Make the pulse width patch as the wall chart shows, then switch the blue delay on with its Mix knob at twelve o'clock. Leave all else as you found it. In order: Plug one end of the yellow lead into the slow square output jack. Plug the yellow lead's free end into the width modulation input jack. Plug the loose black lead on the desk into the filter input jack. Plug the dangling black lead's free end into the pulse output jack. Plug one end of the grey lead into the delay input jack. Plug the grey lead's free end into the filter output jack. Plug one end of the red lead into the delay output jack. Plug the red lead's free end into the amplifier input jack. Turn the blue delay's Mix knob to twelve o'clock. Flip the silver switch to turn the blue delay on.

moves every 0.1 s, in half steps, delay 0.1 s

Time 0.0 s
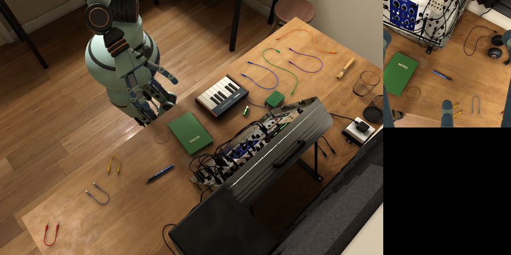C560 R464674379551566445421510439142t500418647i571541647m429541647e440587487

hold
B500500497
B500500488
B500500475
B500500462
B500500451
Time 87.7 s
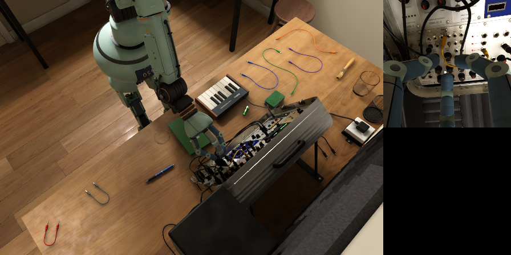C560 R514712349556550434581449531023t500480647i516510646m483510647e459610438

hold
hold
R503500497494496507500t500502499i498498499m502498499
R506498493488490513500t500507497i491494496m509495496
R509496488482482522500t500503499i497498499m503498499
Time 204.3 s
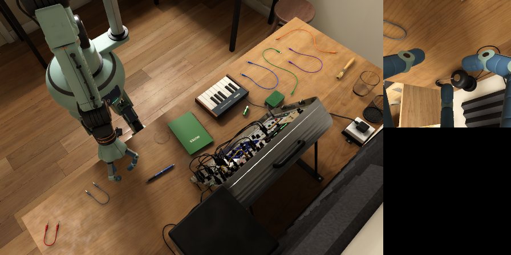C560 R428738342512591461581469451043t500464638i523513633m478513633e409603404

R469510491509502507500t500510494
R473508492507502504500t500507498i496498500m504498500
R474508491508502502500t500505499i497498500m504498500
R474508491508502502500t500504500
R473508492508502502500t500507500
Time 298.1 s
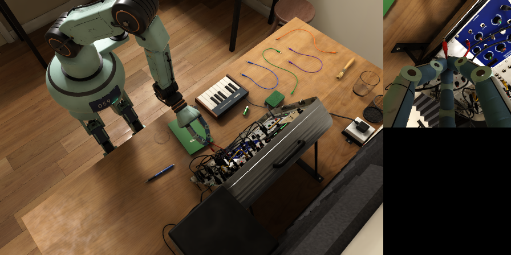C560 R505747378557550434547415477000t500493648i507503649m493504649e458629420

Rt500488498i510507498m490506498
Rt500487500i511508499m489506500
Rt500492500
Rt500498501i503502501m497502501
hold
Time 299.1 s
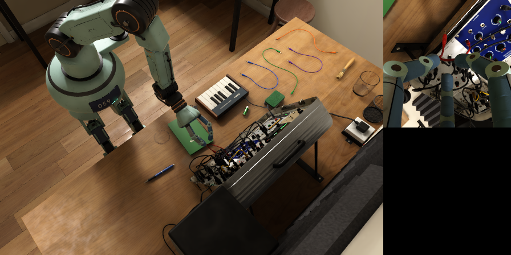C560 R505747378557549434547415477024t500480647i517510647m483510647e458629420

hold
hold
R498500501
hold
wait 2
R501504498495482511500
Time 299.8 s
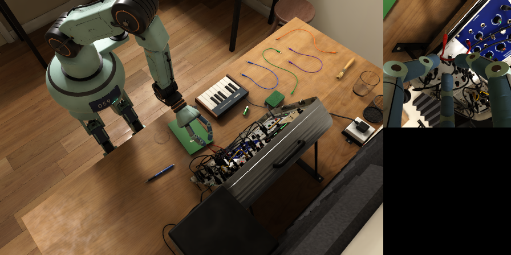C560 R504747378557549434547415477024t500480647i517510647m483510647e458629420

R500510494490464522500
R501512490489458524500
R507512490489458524500
R511512489490462522500
R512512487491466518500
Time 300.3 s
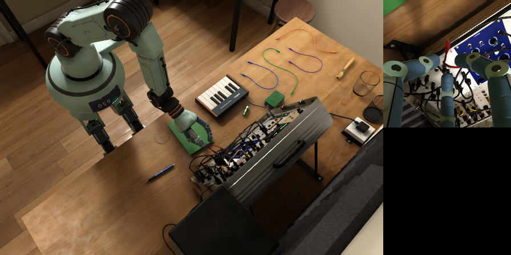C560 R506750377566556449566425503024t500480647i517510647m483510647e452628411

R514512487491470516500
R513512489494474515500
R511510491495484509500
R508508494
hold
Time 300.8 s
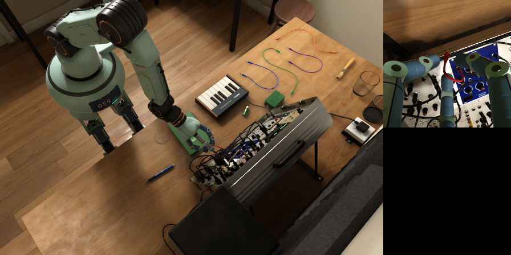C560 R509753374568562460572435523024t500480647i517510647m483510647e450629407

hold
hold
R505504495t500503499i496498499m503498499
R512508493t500507497i492495496m508495496
R513512491t500503499i497498499m503498499
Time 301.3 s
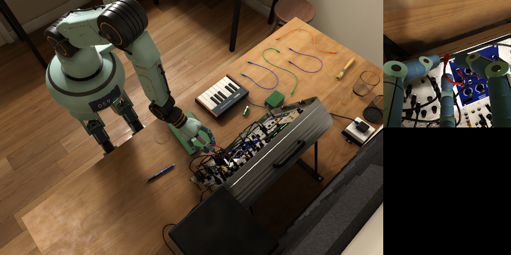C560 R510754373568561460572435523021t500482647i516509647m484509646e451630407

R512512493t500505498i494496497m507496497
R510510493502500501500t500499501i500500501m499500501
R510508493t500498502i503502502m497502502
hold
R502502499t500498501
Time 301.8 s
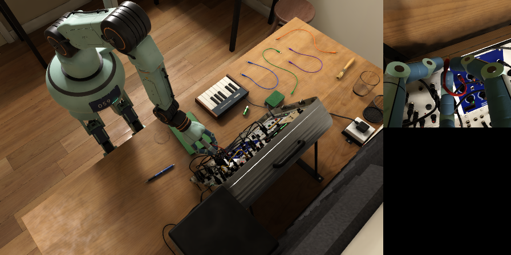C560 R513756371568562461572435523014t500484646i513507646m487507646e452633406

hold
hold
Rt500506500i496497500m504498500
hold
Rt500506500i495497500m504497500
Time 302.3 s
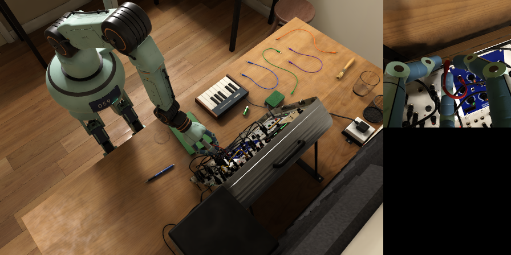C560 R513757371568562461572435522014t500486647i514508647m487508647e452633406

Rt500506500i495497500m505497500
Rt500506500i495498500
Rt500502500i499500500m505497500
Rt500504497i494497496m505497497
Rt500511493i486491490m513492491
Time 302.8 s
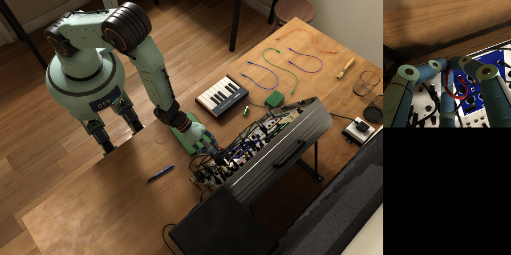C560 R513757371568562461572435522005t500491648i510506648m491505648e452633406

Rt500516490i479488486m519489486
Rt500513493i484490490m515492490
Rm514492491
hold
hold
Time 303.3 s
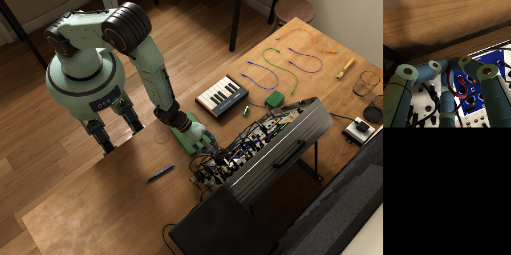C560 R513757371568562461572435522002t500492646i509505647m492504646e452633406

hold
hold
hold
hold
hold
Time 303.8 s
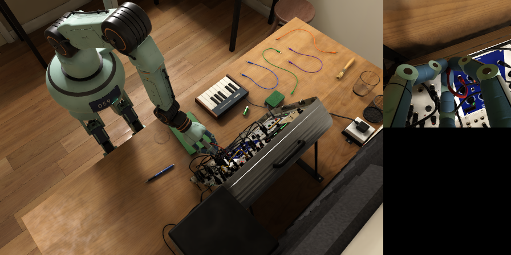C560 R513757371568562461572435522002t500492646i509505647m492504646e452633406

R493496502498502501500
R484490504493502502500
R482488505493500502500
R484490504493500502500
R485492500486502504500
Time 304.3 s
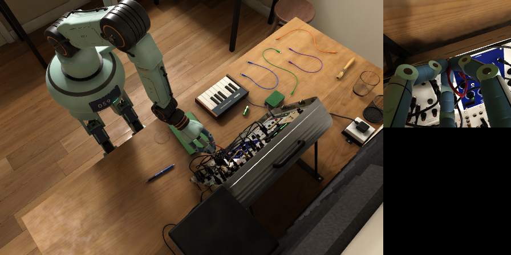C560 R510754372567561457574437525002t500492646i509505647m492505646e452631407

R485494496480504505500
R486496490478504506500
R486496484478504506500
R491492479478504506500
R496492478476504506500
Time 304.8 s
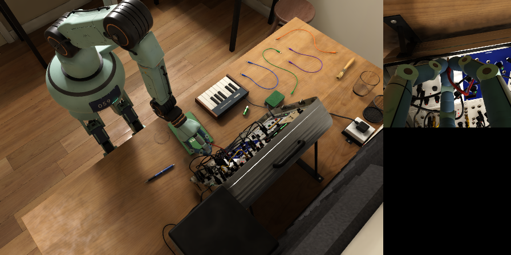C560 R506752368562555444578447534002t500492646i509505647m493505646e454632409

R498492479473504507500
R496490478475504508500
R498488479482502505500t501511494i483490489m513492491
R500488477487502503500
R502488480489502501500
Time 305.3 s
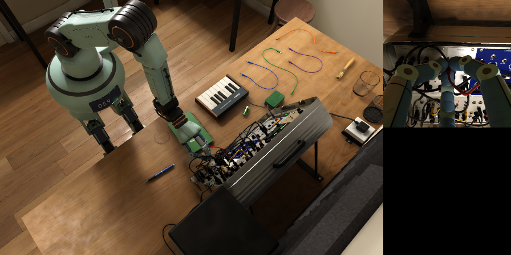C560 R506750362557546432581459541002t500492646i510505647m493505646e456635409

R503490482491502502500
R504490485t500514492i481490488m515490489
R504492487498500499500t500515491i479489486m517489487
Rt500517490i477488484m519488486
hold
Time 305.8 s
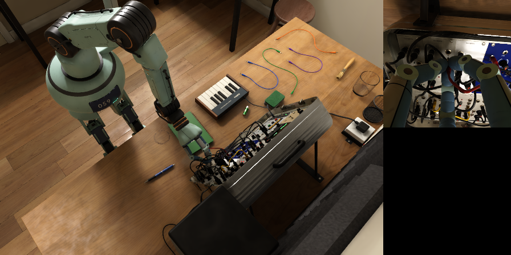C560 R506747359557544430582462543001t500493646i510504647m494505645e455635409

hold
R503500497
R504504495
R504506495
R505506495
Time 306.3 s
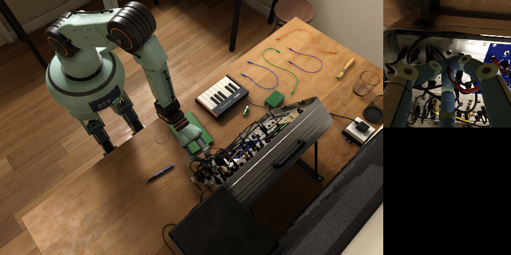C560 R506748358557544430582462543001t500493646i510504647m494505645e455635408

R505508495
R505508495
R505506497
R504504499
hold
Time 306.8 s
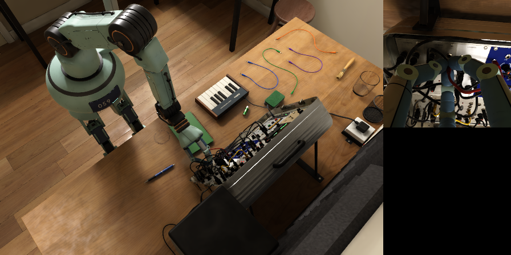C560 R507749358557543430582461543001t500493646i510504647m494504645e456637408

hold
R504502499
R507504498
R507504496
R508504494
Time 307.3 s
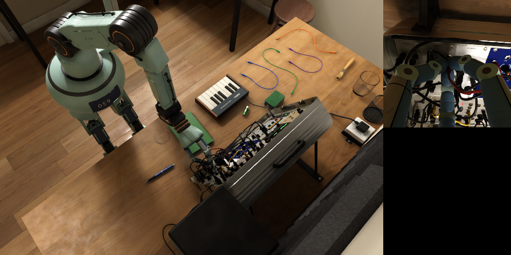C560 R507750357557544430582461542001t500493646i510504647m494504645e456637408

R510502494
R510500494
R508500494
R508502494
R508504492
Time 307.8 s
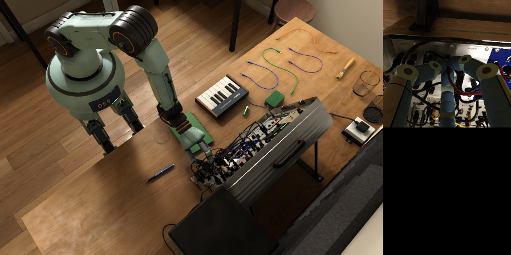C560 R509750356557543430582461542001t500493646i510504647m494504645e456638407

R510504493
R511506491
R511506491
R511506491
R511506491
